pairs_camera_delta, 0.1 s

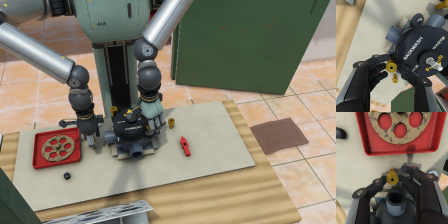R -294 111 1068, -4 68 73, -26 -72 65, 21, tips 0 -19 145, 23 29 147, 0 20 147, -23 29 147. L -68 50 1007, -4 68 74, -67 -57 48, 22, tips 0 20 145, 23 -15 145, 0 -20 147, -23 -16 146. Base. Camera 930, 4 -68 -73

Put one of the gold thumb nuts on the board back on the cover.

R: position x=+0 y=-6 z=-6 grip=-15 thumb thumb_x=+0 thumb_y=+7 thumb_z=-3 index index_x=+0 index_y=+0 index_z=+0 middle middle_x=+0 middle_y=-11 middle_z=-4 ring ring_x=+0 ring_y=+0 ring_z=+0 | L: position x=+1 y=+1 z=+0 rotation rx=+0.0 ry=-0.1 rz=-0.1 grip=-14 thumb thumb_x=+0 thumb_y=-1 thumb_z=+0 index index_x=+0 index_y=-1 index_z=+0 middle middle_x=+0 middle_y=+1 middle_z=+0 ring ring_x=+0 ring_y=+0 ring_z=+0 | base forward=+0 left=+0 turn_left=+0.0
